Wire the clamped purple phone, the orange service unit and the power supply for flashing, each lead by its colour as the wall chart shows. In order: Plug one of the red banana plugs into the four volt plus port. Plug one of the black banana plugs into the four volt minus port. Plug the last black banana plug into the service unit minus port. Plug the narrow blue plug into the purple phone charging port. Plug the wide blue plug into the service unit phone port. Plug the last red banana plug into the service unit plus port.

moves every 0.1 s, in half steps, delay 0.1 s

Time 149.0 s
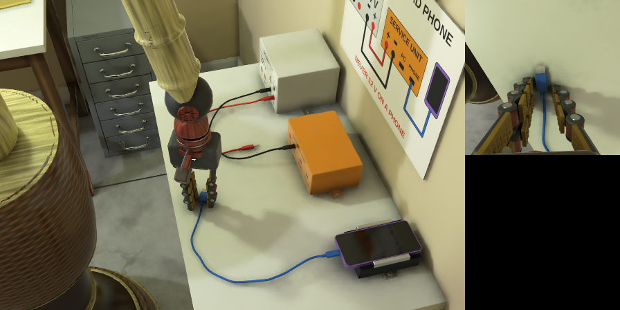C550 R472733415500600500598500482024e440565414

hold
hold
hold
hold
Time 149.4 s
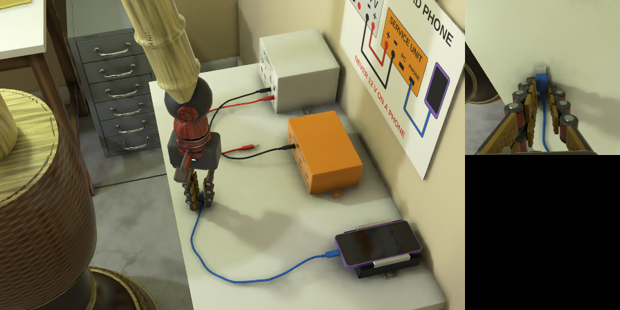C550 R472733415500600500598500482015e440565414

hold
hold
R504484499500504500500
R513468502500510500500
R527446505500524500500
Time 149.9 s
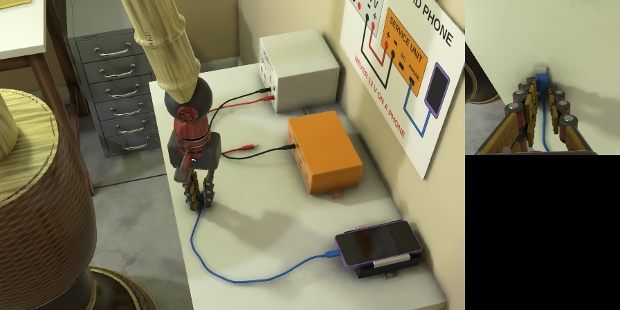C550 R473732415500600500598500481015e438563414

R540438508500540500500
R564446512500558500500
R580462515502570500500
R589482515502578500500
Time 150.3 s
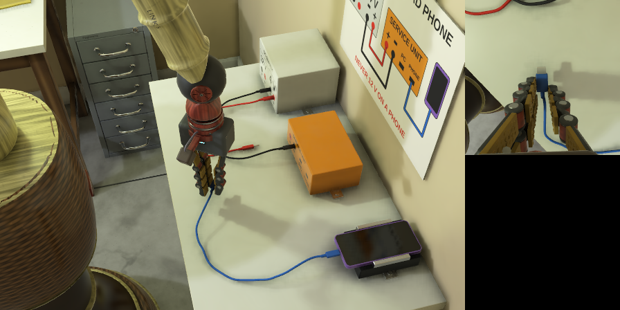C550 R483722417500600500587500451015e436559416

R591494515502578500500
R591502517500578500500
R593504516500574498500
R585512516500564498500
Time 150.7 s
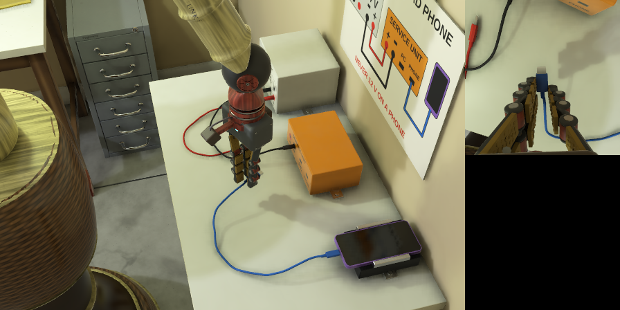C550 R502721420499600500550500413015e445565417

R572518514502550498500
R551520510502530498500
R534514508
R515506503
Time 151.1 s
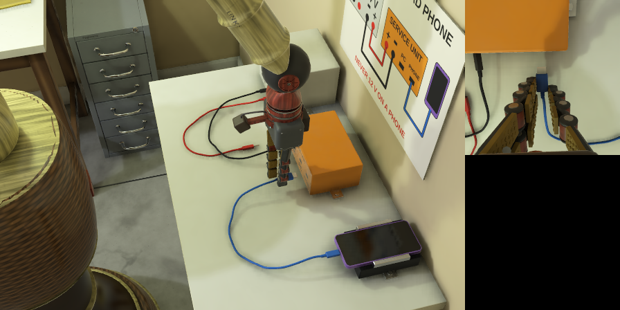C550 R515725422499600500522500402015e452572418

hold
hold
hold
hold
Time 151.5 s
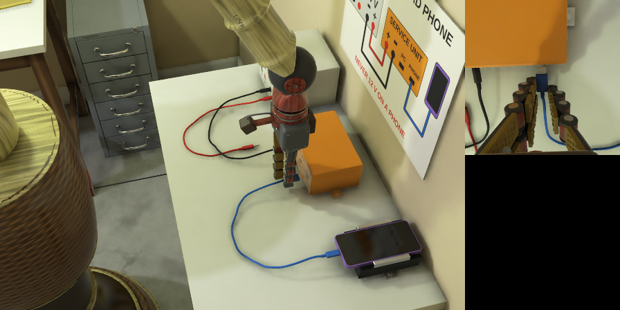C550 R517726423500600500522500403015e453573418

R504498501500498500500
R511498502
R511496502498498500500
R508496500
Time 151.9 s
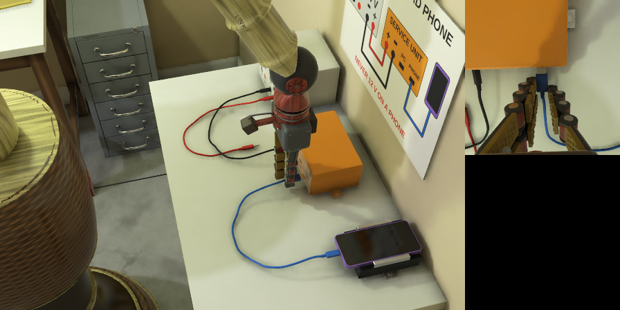C550 R518726423500600500523500403015e454574419

R507494503
R509494502502500498500
hold
R504494501
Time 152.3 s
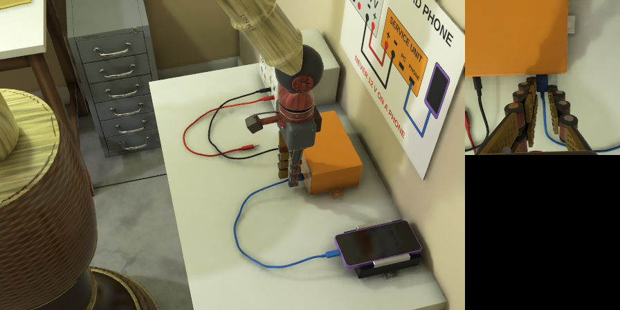C550 R520726423500600500524500403015e454574419

hold
hold
R509492502
R513490502501500496500
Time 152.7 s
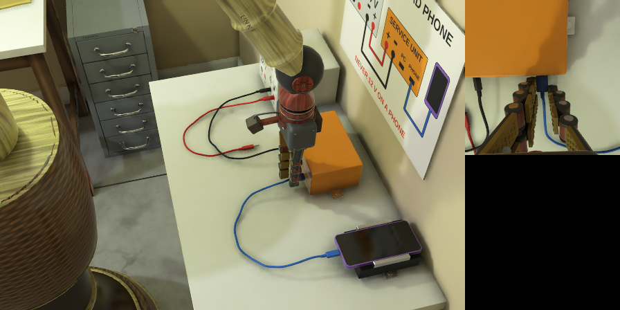C550 R520726423500600500524500403015e454574419

R517488503
R519488504501500494500
R521486504
R519486504
